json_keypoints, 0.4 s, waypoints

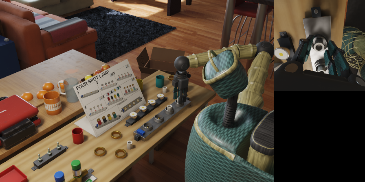R 496 -341 73, -1 0 -100, -92 38 0, 41. Base. Camera -328 1010 1120, 55 -64 -54, -76 -65 -1
{"arm": {"points": [496.8, -340.5, 193.3, 524.3, -352.8, 73.1, 467.7, -329.4, 73.4]}, "base": [0.0, 0.0, 0.000]}

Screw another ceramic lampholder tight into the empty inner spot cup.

{"arm": {"points": [516.0, -350.7, 221.8, 547.2, -360.4, 101.7, 483.7, -341.5, 102.0]}}
